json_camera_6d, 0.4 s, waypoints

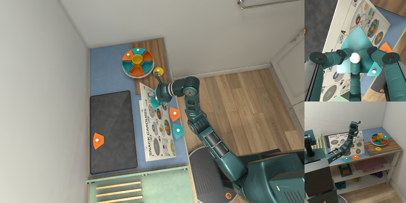R 27 -19 884, -28 21 94, 96 9 27, 15, tips 0 -16 152, 14 8 152, -14 8 151. Base. Camera 1117, -6 -37 -93
{"arm": {"position": [0.027, -0.019, 0.884], "rotation": [0.026, -0.973, 0.229, 0.960, 0.088, 0.266], "gripper": 0.015, "thumb": [0.000, -0.016, 0.152], "index": [0.014, 0.008, 0.152], "middle": [-0.014, 0.008, 0.151]}, "base": [0.000, 0.000, 0.000]}

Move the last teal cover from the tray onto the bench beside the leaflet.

{"arm": {"position": [0.087, -0.035, 1.021], "rotation": [0.005, -0.978, 0.210, 0.960, 0.063, 0.274], "gripper": 0.000, "thumb": [0.000, -0.008, 0.148], "index": [0.005, 0.003, 0.147], "middle": [-0.005, 0.001, 0.146]}, "base": [0.000, 0.000, 0.000]}
